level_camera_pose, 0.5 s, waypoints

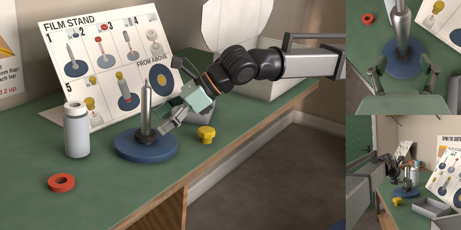R -13 451 917, -77 63 -7, -9 0 100, 80. Camera 522, 2 43 90, 100 -4 0
R497613479423563493491500600080

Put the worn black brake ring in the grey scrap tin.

R489619478
